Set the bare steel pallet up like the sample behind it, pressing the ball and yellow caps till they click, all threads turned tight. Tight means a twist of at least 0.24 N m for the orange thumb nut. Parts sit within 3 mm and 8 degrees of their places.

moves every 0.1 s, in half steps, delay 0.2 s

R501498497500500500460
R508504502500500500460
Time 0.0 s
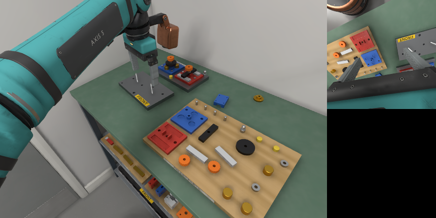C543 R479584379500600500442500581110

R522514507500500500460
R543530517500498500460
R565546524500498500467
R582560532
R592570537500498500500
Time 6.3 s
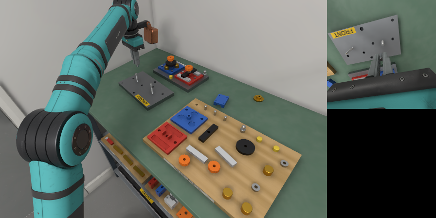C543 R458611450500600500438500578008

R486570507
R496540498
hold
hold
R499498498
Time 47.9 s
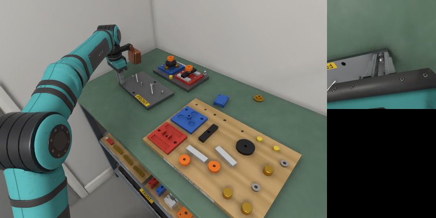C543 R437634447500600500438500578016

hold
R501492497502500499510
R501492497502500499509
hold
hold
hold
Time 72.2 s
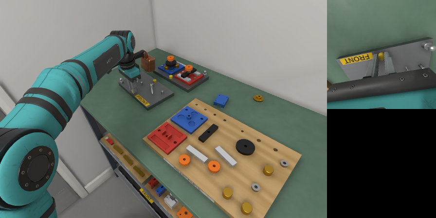C543 R455633426500600500438500578016

R501502497
R501508497
R501512497
R501510497
R501510497
hold
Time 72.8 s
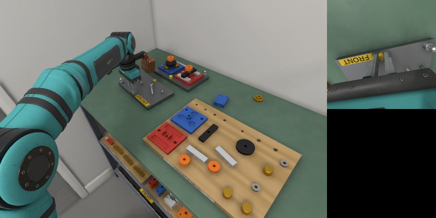C543 R455634426500600501438500578016

hold
R501500497
R501494497
R501492497
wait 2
R501492497500500500510
R501492497500500500509
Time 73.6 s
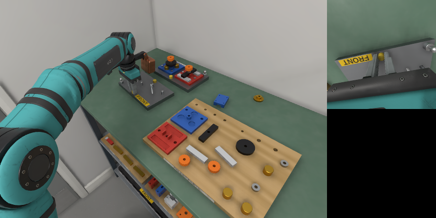C543 R455634426500600500438500578016

hold
hold
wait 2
R502482496
R506464491
R523444477
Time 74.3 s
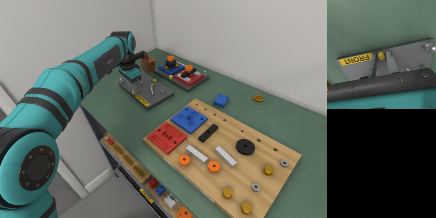C543 R455633426500600500438500578025

R545436460500498500505
R569440439500496500500
R587450425500494500500
R594462417500494500500
R600472416500494500500
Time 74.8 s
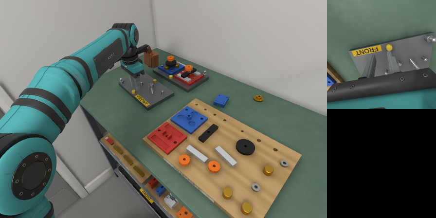C543 R462624420500600500437500578030

R601480414500494500500
R603486413499494498500
R602494412499494498500
R600498413501494497500
R600504413502494499500
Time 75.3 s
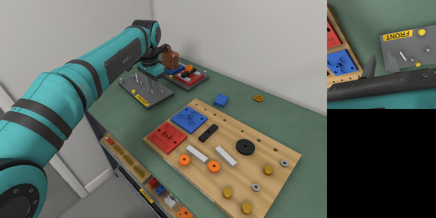C543 R483618403499600500433499575030

R599508414500494500500
R597516418499494498500
R587524425499494498500
R567530442499494498500
R545530460
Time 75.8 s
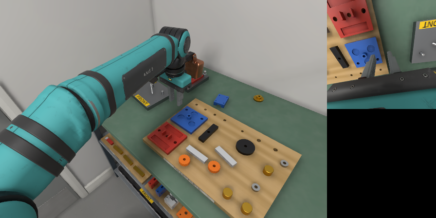C543 R507620383499600500430499571030

R521522478
R509510489
hold
hold
hold
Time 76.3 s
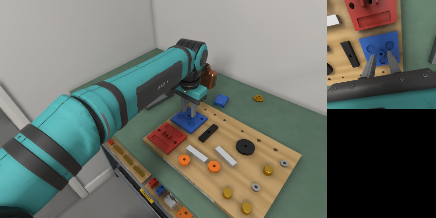C543 R514626377500600500428500570030

R499510498
R498522497
R498528497
R501524497
R501514497
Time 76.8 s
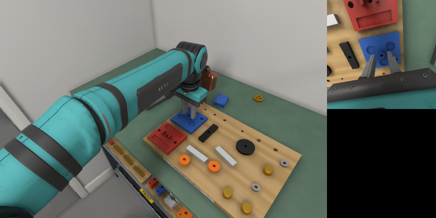C543 R515628377500600500428500570030

hold
hold
R499498498502500499470
hold
hold
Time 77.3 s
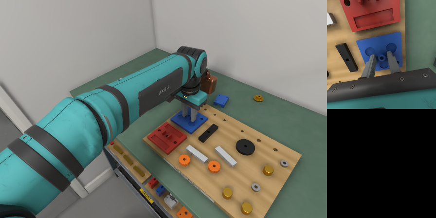C543 R515631377500600500428500570026

hold
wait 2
R496480501
R491464508
R472444531
R452436554500502500500
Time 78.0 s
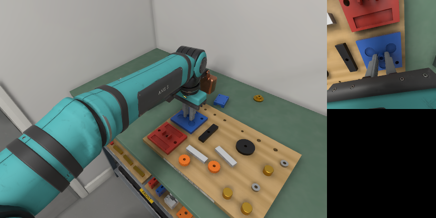C543 R514629377500600500428500570017

R435438578500504500500
R424446590500506500500
R417454599501506502500
R414458602501506502500
R414464602501506502500
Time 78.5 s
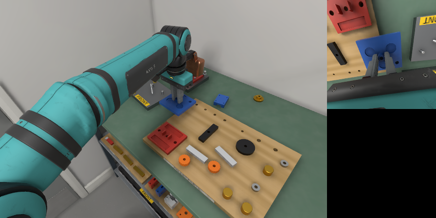C543 R501618394501600500430501572017

R414472602501506502500
R416482600500506500500
R421492594500506500500
R437508574500506500500
R456518549
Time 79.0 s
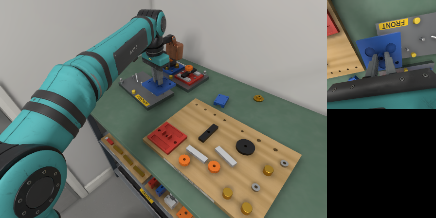C543 R484613414500600500433500575017

R478514525
R491506508501502502500
hold
hold
hold
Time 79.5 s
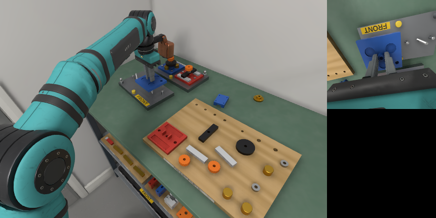C543 R477616423500600500435500576017

R499498496
R499500496
R499506496
R501510497
hold
hold
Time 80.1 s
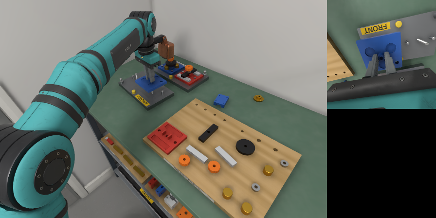C543 R477617423500600500435500576017

hold
hold
R499510498
R499524498
R499536498
R499536496
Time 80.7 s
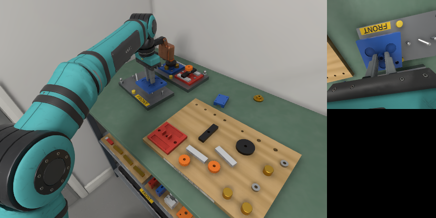C543 R477619423500600500435500576017

R499528496
R499520496
hold
hold
hold
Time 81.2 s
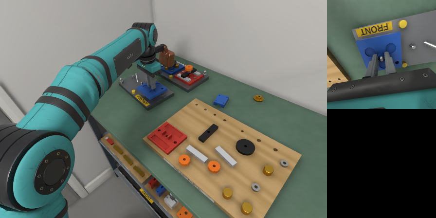C543 R477627423500600500435500576017

hold
R499508498
R499520498
R499520498
R501512497500500500510
R501502497500500500508
